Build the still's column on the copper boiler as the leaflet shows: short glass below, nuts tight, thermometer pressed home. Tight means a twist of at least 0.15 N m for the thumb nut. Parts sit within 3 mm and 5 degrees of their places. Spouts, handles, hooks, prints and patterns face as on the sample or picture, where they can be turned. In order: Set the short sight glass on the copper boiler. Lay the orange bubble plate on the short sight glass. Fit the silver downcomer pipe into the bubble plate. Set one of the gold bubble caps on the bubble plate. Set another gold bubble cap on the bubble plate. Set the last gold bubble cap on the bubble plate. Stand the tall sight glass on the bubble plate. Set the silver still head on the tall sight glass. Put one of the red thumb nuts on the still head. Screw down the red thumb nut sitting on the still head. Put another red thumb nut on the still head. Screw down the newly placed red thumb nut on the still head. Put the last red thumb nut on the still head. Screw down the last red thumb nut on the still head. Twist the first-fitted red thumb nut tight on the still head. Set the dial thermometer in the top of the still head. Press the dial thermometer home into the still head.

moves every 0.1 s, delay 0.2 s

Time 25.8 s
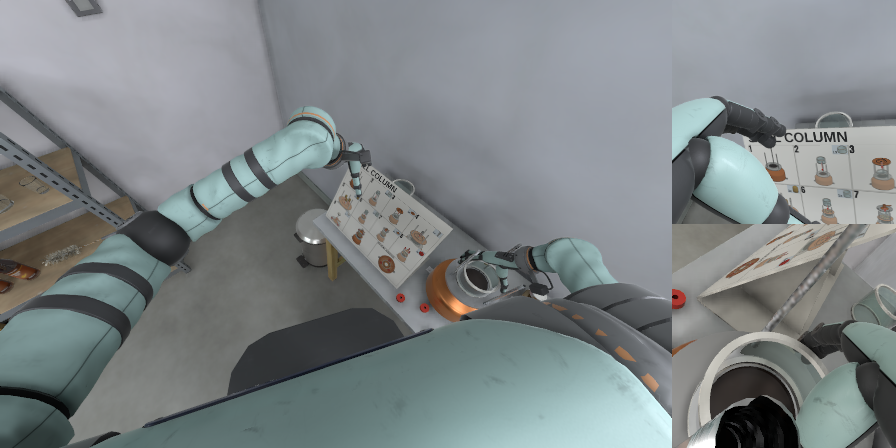C557 R603651305498597476439518577081t512479598i518599598m504599600e614592228 L516594344539591490475500403081t513510603i520411604m506411605e430576292 E484556

R500474499t500503502i500498502m500497502
R499472503500502502500t500503501i500499500m500499500
R498470510500505504500t500508503i500495502m500497501
R495467521501509506500t500502501i500498501m500499500e509492514
R490464531501512507500t500504501i500495502m500497501
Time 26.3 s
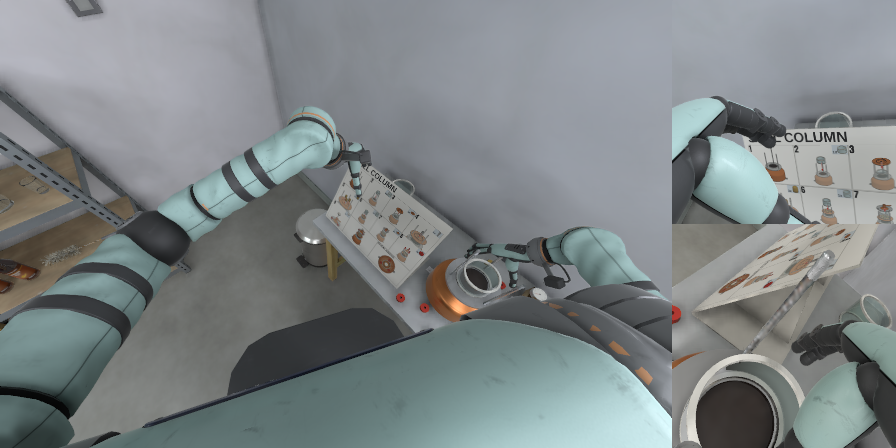C557 R603639306497597476440517578081t512481599i518598599m504598601e619585227 L516594344539591490475500403081t513510603i520411604m506411605e430576292 E484556

R482464538501515509500t501510503i500492503m500495501
R475466541501516510500t501516504i500488504m500493502
R469470542501515509500t500496499i500505498m500502500e505500532
R464475541502515509500t500499500i500503500m500501501e501504535
R460478539502515509500t500489497i500507498m500504500e498505536
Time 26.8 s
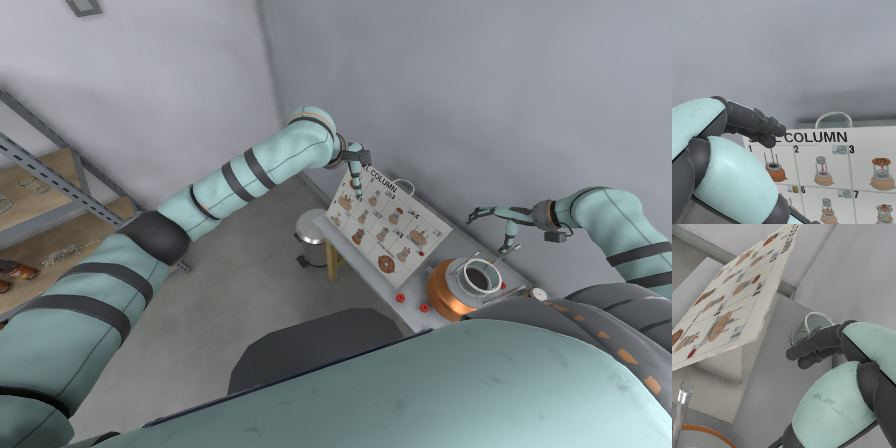C557 R595621324477595480458509590081t513493603i518588603m504592602e624580240 L516594344539591490475500403081t513510603i520411604m506411605e430576292 E484556

R457481538502514508500e496506538
R456482538502513508500e493507540
R456482536502513508500e489509540
R461483532502512508500t500499499
R467485527501510507500
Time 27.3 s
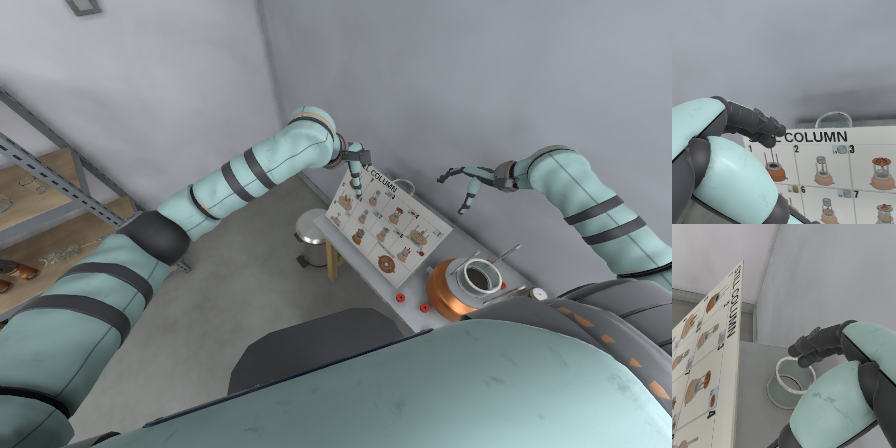C557 R572609346459591491483503599081t513485601i518595601m504596602e624582261 L516594344539591490475500403081t513510603i520411604m506411605e430576292 E484556

R476489519501507504500
R485492512501505503500
R492495505
R497498500
R499499498501500500500
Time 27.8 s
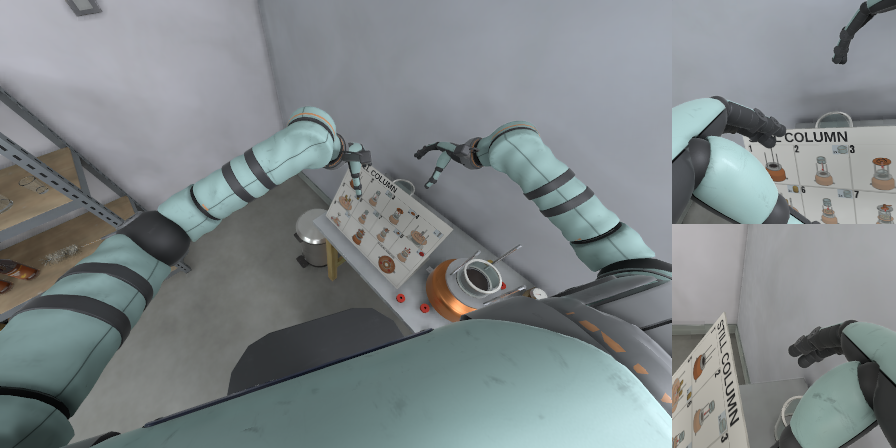C557 R557603360449586499500501600081t513484600i518595601m504596602e618584276 L516594344539591490475500403081t513510603i520411604m506411605e430576292 E484556

hold
hold
hold
B500500496
B499501489
B498502482
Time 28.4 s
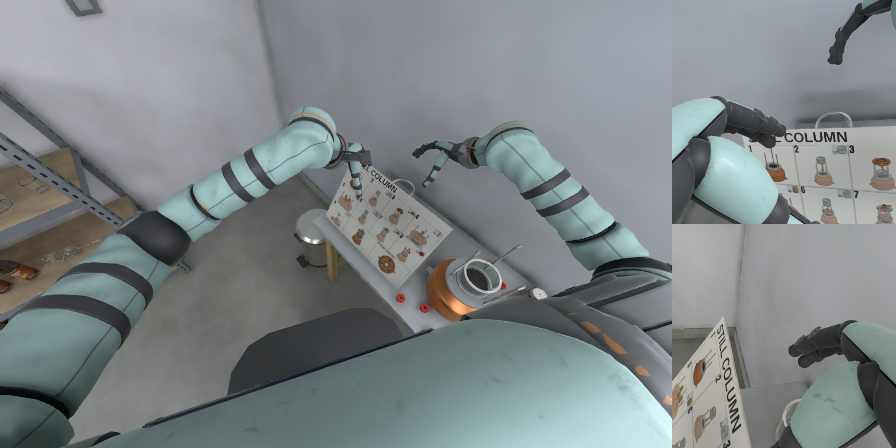C557 R556603361448586500500500600081t513484600i518595601m504596602e618585277 L516594344539591490475500403081t513510603i520411604m506411605e430576292 E484556

B498502475
B498502468
B497503461
B496504454
B496504448
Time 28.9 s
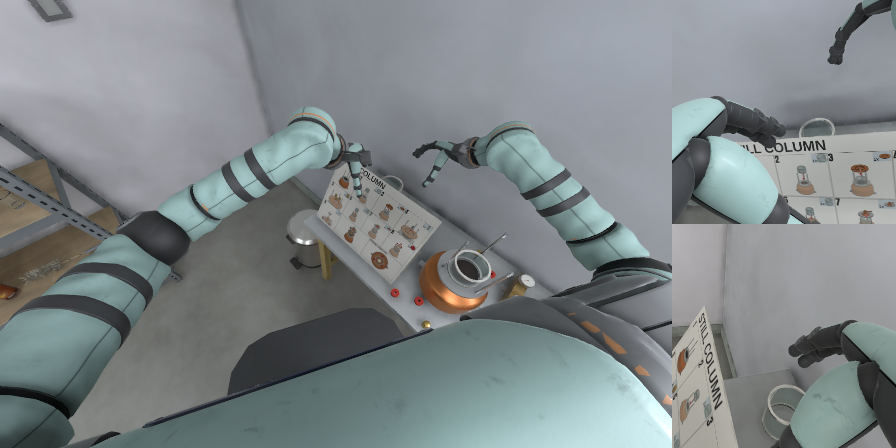C557 R556603361448586500500500600081t513484600i518595601m504596602e618585277 L516594344539591490475500403081t513510603i520411604m506411605e430576292 E484556

B496504443
B495505438
B494506433
B494506429
B494506426
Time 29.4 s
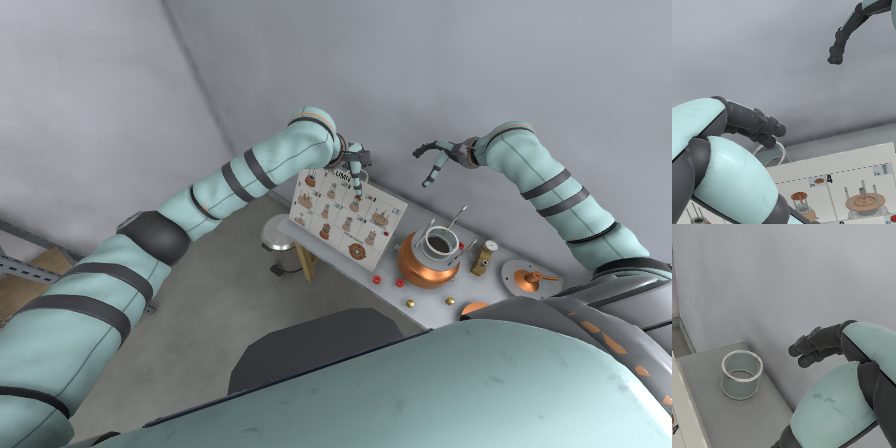C557 R556603361448586500500500600081t513484600i518595601m504596602e618585276 L516594344539591490475500403081t513510603i520411604m506411605e430576292 E484556

B494506423
B494506420
B494507419
B494507418
B494507418
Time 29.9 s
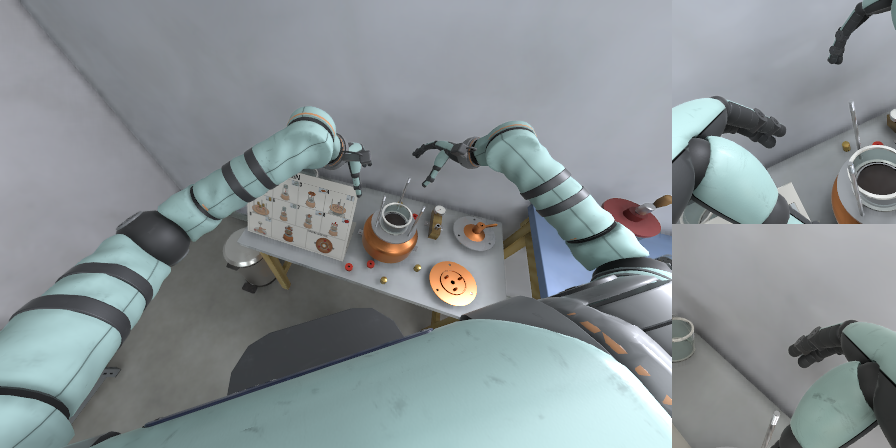C557 R556603361448586500500500600081t513484600i518595601m504596602e618585277 L516594344539591490475500403081t513510603i520411604m506411605e430576292 E484556

B494506419
B494506421
B494506423
B494506424
B494506427
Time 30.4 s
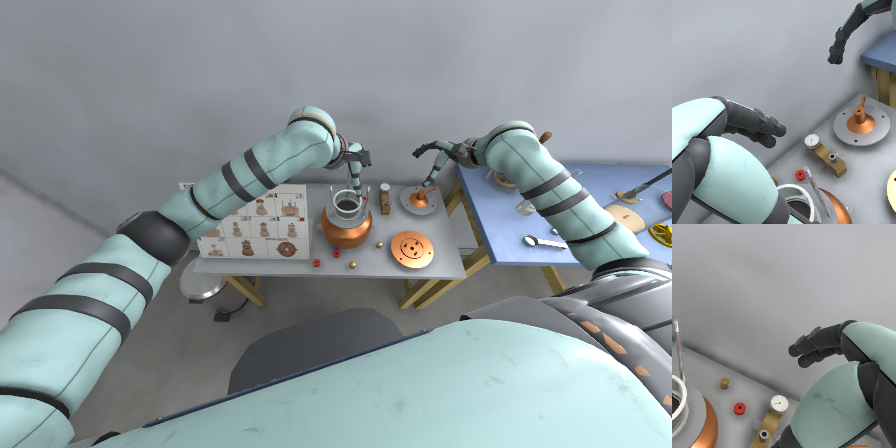C557 R556603361448586500500500600081t513484600i518595601m504596602e618585277 L516594344539591490475500403081t513510603i520411604m506411605e430576292 E484556

B495506432
B495505437
B495505441
B496505446
B496504452
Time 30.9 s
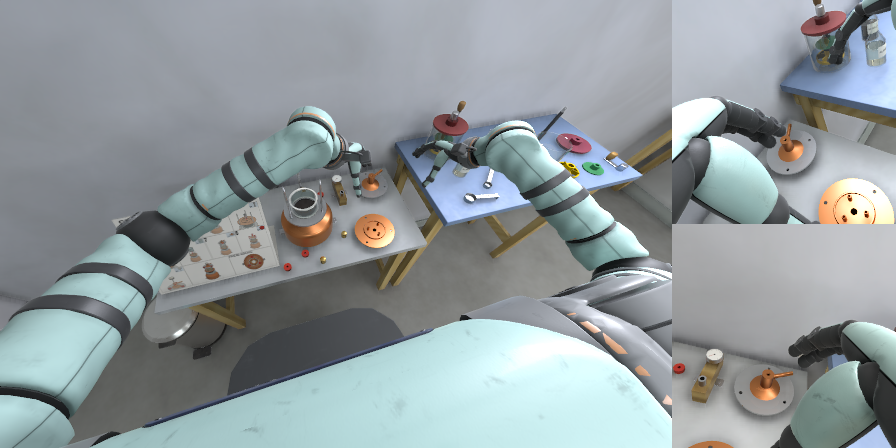C557 R556603361448586500500500600081t513484600i518595601m504596602e618585277 L516594344539591490475500403081t513510603i520411604m506411605e430576292 E484556

R499498499 B497503459
B497502466
B498502472
B498502479
B499501487
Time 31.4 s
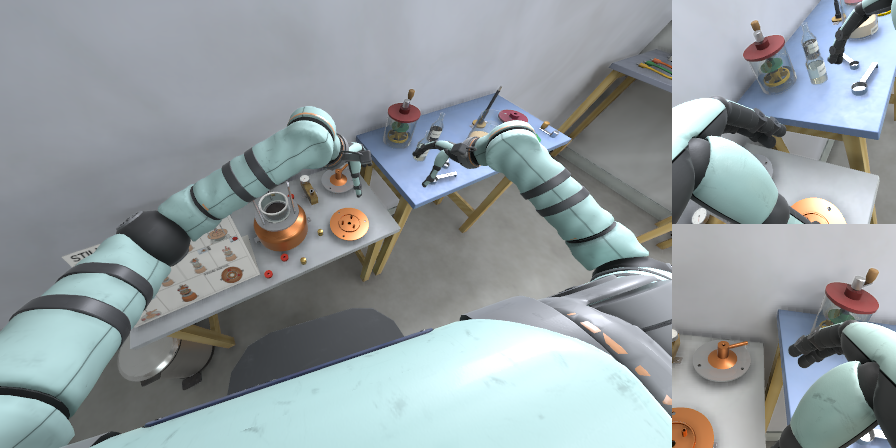C557 R556603361448586500500500600081t513484600i518595601m504596602e618585277 L516594344539591490475500403081t513510603i520411604m506411605e430576292 E484556

B500500494
hold
hold
hold
hold
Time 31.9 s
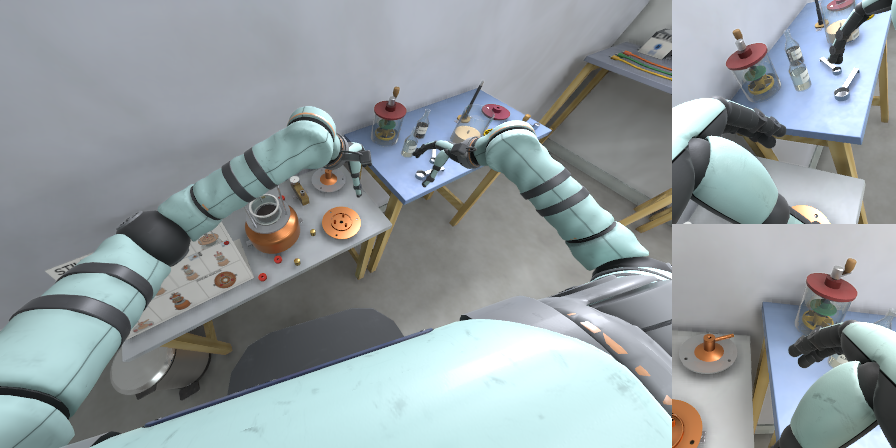C557 R556603361448586500500500600081t513484600i518595601m504596602e618585277 L516594344539591490475500403081t513510603i520411604m506411605e430576292 E484556

hold
hold
L499498499
R499498499e501502502 Le501502503
R499497499e503503503 Le501504504
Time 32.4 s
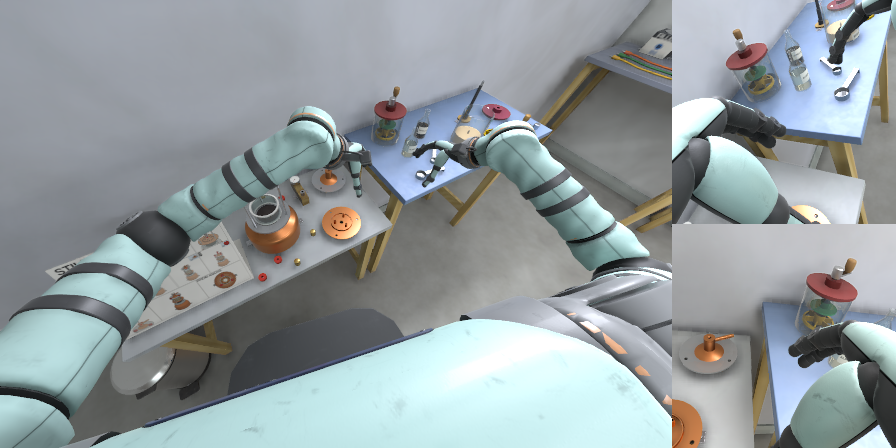C557 R556603361448586500500500600081t513484600i518595601m504596602e618585277 L516594344539591490475500403081t513510603i520411604m506411605e430576292 E484556

Re503504504 L499498498e501506505
Re503504504 Le501505506
Re504505504 Le501505506
Re504505505 Le501506507
Re504505505 Le501507508
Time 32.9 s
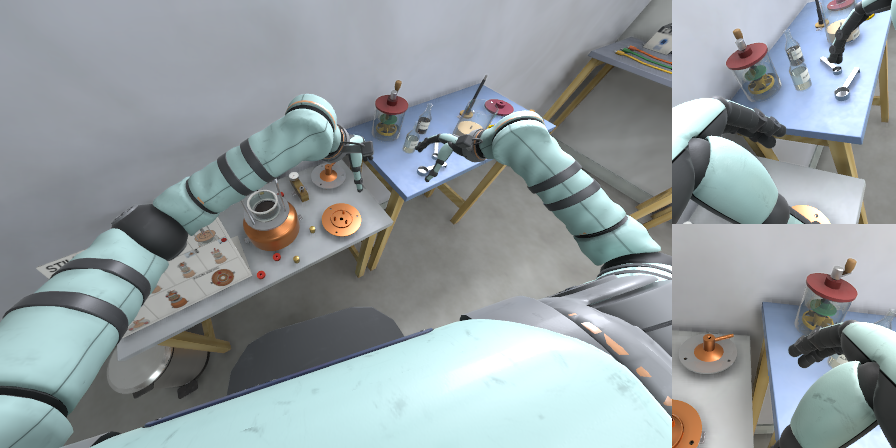C558 R557598360449586500500500600081t513484600i518595601m504596602e619581277 L517589343539591490475500403081t513510603i520411604m506411605e430573292 E484556

Re505506506 L500497499e501508509
Re505505506 Le501507509
Re504505506 Le501507509
Re504505505 L499497498e501507509
R499497498e503506505 Le501508509
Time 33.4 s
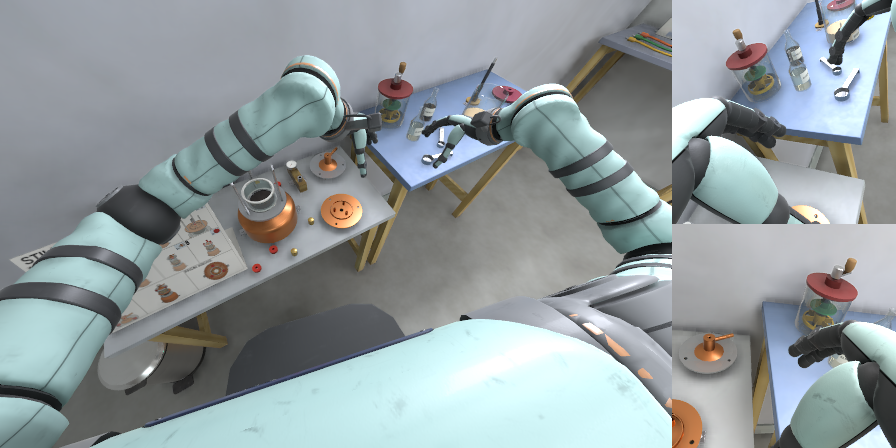C559 R558587356448586500500500600081t513484600i518595601m504596602e623574277 L518578339539591490475500403081t513510603i520411604m506411605e431567294 E484556

Re503506505 Le501507509
Re503506505 Le501507509
Re502507505 Le502507509
Re502507505 Le502506509
Re501507505 Le501506509
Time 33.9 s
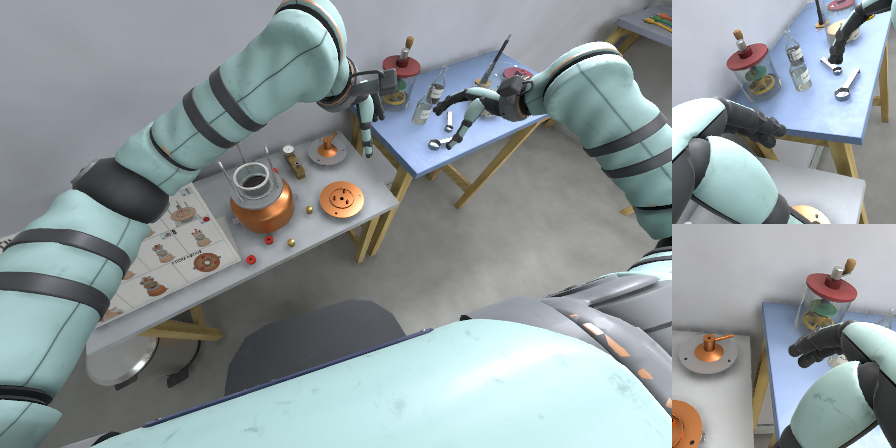C561 R559575352449586500500500600081t513484600i518595601m504596602e626565275 L519566335539591490475500403081t513510603i520411604m506411605e432559294 E484556

Re501508505 Le501507509
Re501509505 Le502507509
Re500510506 L499499499e502507509
Re500510506 Le502506509
R500499499e499510506 Le502506509
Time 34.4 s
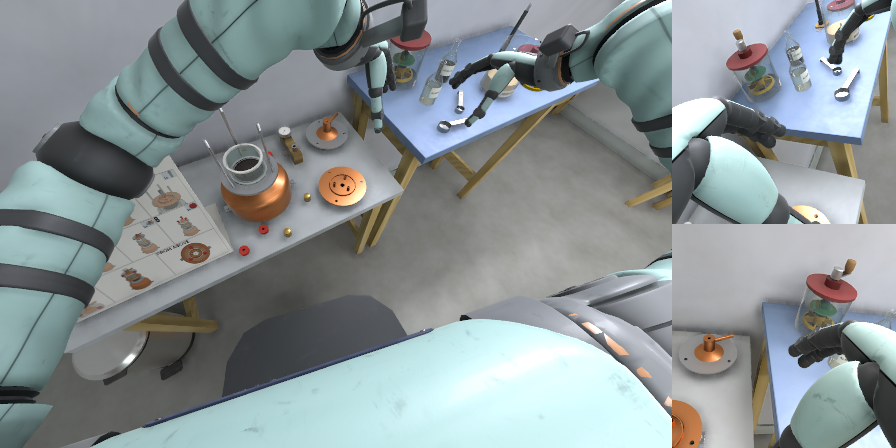C564 R561563346449586500500500600081t513484600i518595601m504596602e628556272 L521554329539591490475500403081t513510603i520411604m506411605e435551294 E484556

Re499509505 L499499498e502505507
R499499498e499507504 Le501504504
Re499504503 Le501503503
hold
L499500499
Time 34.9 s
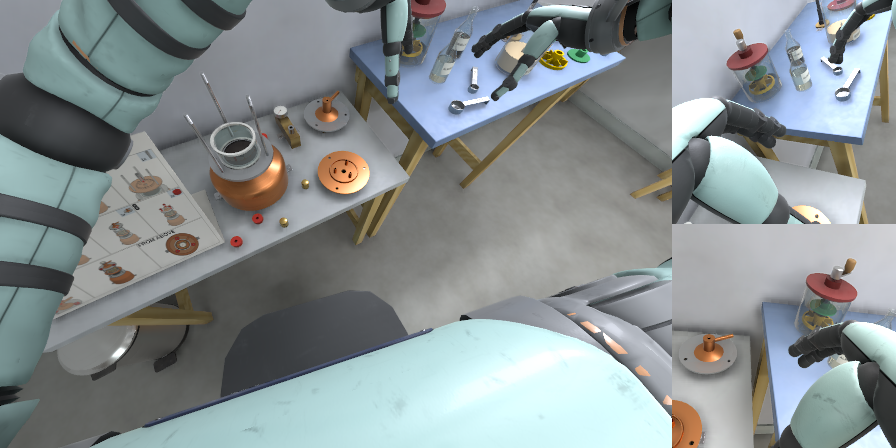C566 R562552341448586500501500600081t513484600i518595601m504596602e630550269 L522543324539591490475500403081t513510603i520411604m506411605e437542292 E484556

hold
hold
hold
hold
hold
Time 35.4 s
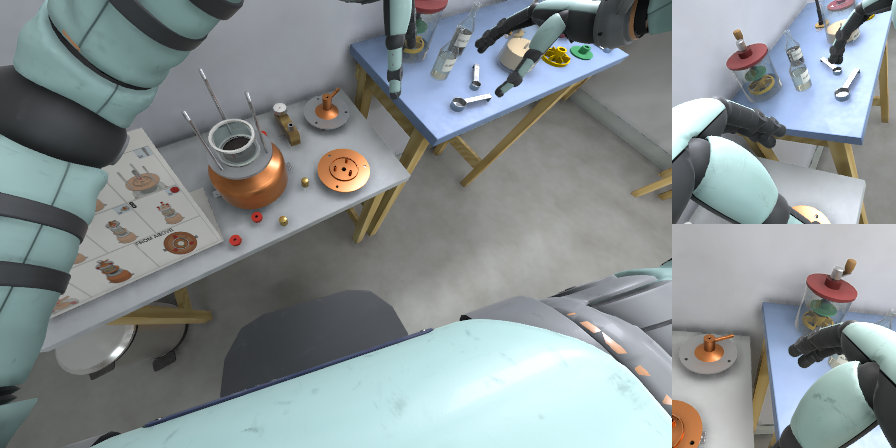C566 R563551340448586500501500600081t513484600i518595601m504596602e630550269 L523542323539591490475500403081t513510603i520411604m506411605e437541292 E484556

Rt500502502i501498502m500499501
Rt500504503i502495503m501496502
Rt500506503i502494503m502495502
Rm502495502
Rm501497501
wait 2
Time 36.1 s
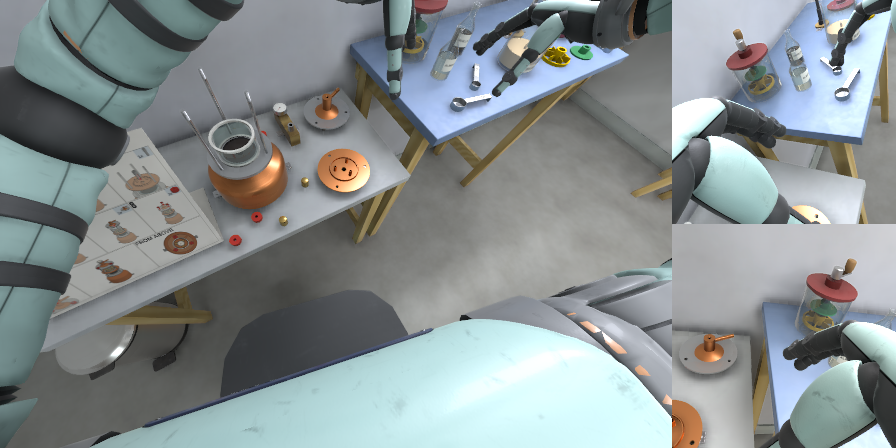C566 R563551340448586500501500600081t513489603i520590604m505591604e630550268 L523542323539591490475500403081t513510603i520411604m506411605e437542292 E484556

hold
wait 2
R495508501 L496507502
R490519503 L492517506500499500500
R484532506 L487530512500497499500
R480543509e496517508 L482542517500496499500
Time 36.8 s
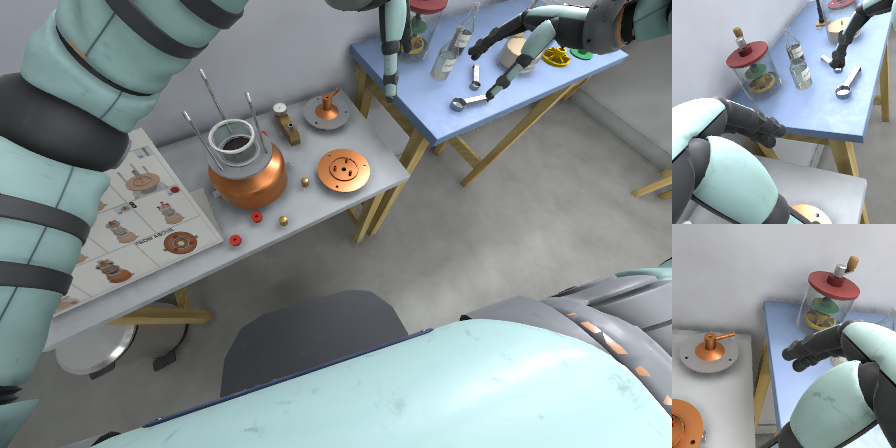C566 R561555341448586500500500600081t513490603i520589604m506590605e630550269 L522545325539591490475500403081t513510603i520411604m506411605e436543292 E484556

R477553510e493525511 L480551519500496499500
R476558510e490533512 L479555520500495499500
R476559509e485539513 L479556519500494499500
R477560509e481547511 L480557518500494499500
R477560509e476551508 L480558519500494499500
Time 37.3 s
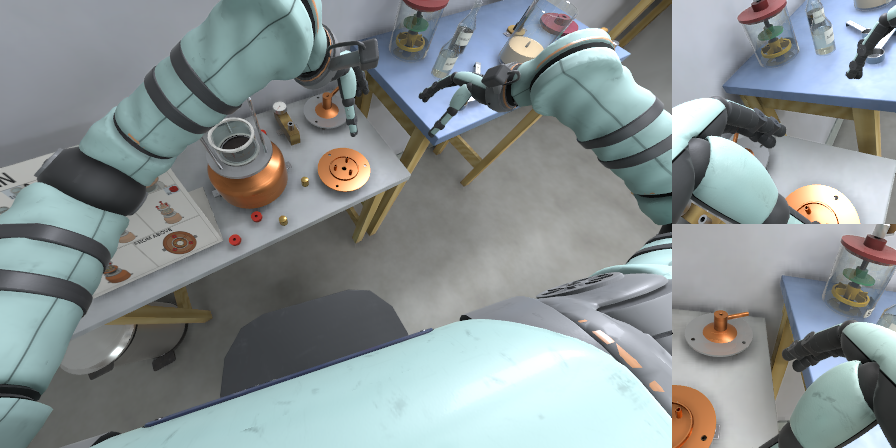C567 R550582346448586500500500600081t513490603i520589604m506590605e627560273 L512571335542591493483500401081t513510603i520411604m506411605e429562288 E484556

R477560509e473550504 L480558520500494499500
R478556509 L479557519500495499500
R481550508 L480556518501495499500
R487537505 L481552517501495499500
R492523502 L484546515500495499500
